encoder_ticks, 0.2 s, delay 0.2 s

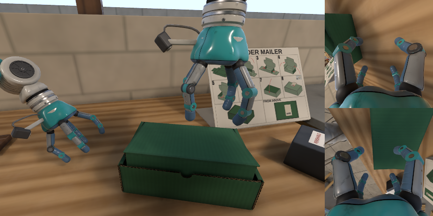R joints 85 29 -71 89 94 -91 123, 425 -40 958, -12 2 -99, 69 -72 -10, 85, tips 0 -49 123, 49 0 123, 0 49 123, -49 0 123. L joints 52 60 -68 84 112 -56 -30, 479 261 811, 0 -56 -83, -67 61 -41, 90, tips 0 52 124, 52 0 123, 0 -52 123, -52 0 123. Torso joints 450. Base. Head 7 25. Camera 168 12 1075, 90 12 -42, 13 -99 0
3011,2375,1238,3065,3118,1010,3448,85,0,-49,123,49,0,123,0,49,123,-49,0,123,2637,2734,1279,2999,3320,1415,1707,90,0,52,124,52,0,123,0,-52,123,-52,0,123,450,0,0,2048,2131,2333

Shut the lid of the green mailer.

2982,2406,1208,3164,3043,1049,3514,85,0,-49,123,49,0,124,0,49,123,-49,0,123,2697,2623,1223,3022,3215,1464,1902,90,0,53,123,52,0,123,0,-52,123,-52,0,123,449,0,0,2048,2131,2334
